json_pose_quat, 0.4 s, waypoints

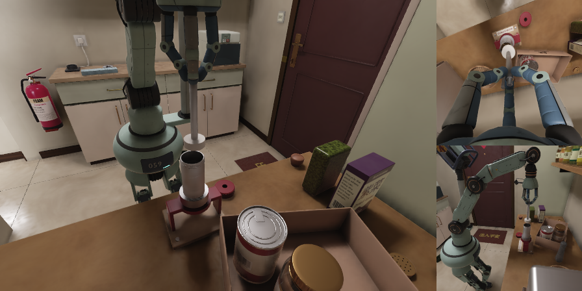R 512 3 386, -1 1 -100, 78 62 0, 8, tips 0 -11 146, 10 6 146, -11 7 146. Camera 842 -136 474, -72 42 -55, 49 87 3
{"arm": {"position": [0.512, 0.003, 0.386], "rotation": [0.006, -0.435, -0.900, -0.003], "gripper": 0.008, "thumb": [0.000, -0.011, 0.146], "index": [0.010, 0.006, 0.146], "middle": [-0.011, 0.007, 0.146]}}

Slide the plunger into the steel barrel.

{"arm": {"position": [0.512, -0.005, 0.370], "rotation": [0.004, -0.430, -0.903, 0.000], "gripper": 0.000, "thumb": [0.000, 0.003, 0.138], "index": [-0.008, -0.005, 0.134], "middle": [0.006, -0.003, 0.135]}}
